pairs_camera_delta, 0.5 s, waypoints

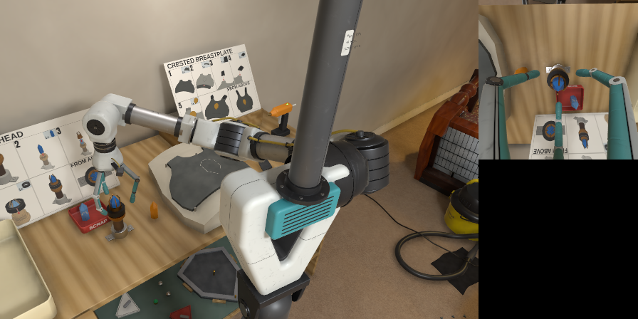R -385 128 1213, -7 80 60, -98 4 -17, 89, tips 0 -51 199, 45 23 199, -44 27 199. Camera 1800, 7 -80 -60

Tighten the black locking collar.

position x=+16 y=-52 z=-45 rotation rx=+6.4 ry=-16.3 rz=-0.6 grip=+11 thumb thumb_x=+0 thumb_y=-5 thumb_z=+0 index index_x=+5 index_y=+4 index_z=+0 middle middle_x=-4 middle_y=+1 middle_z=+0
